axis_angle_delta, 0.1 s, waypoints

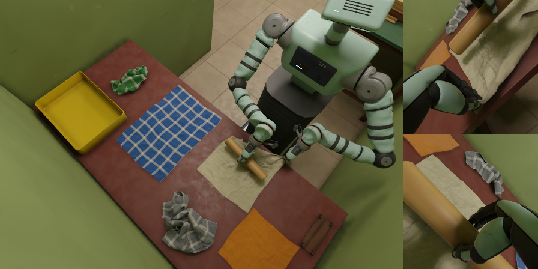R 503 28 65, 0 0 -100, 100 -8 0, 37, tips 13 13 105, 17 63 105, 3 63 105. L 357 178 45, 0 0 -100, -100 0 0, 0, tips 12 -37 104, 18 -40 105, 3 -36 105. Base. Camera 927 111 1178, -30 -27 -91, -68 73 1

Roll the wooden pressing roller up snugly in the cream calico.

right position: -0.5 0.0 0.1; rotation: -0.02 0.02 1.00 3.7; gripper: 2.3; thumb: 0.3 3.8 -1.4; index: 0.0 -2.6 -0.9; middle: 0.1 -1.5 -0.5
left position: -0.6 0.3 0.0; rotation: 0.07 0.49 -0.87 0.3; thumb: 0.6 -3.4 -2.1; index: -0.4 2.3 -1.4; middle: 0.2 1.1 -0.7
base: 0.0 0.0 0.0
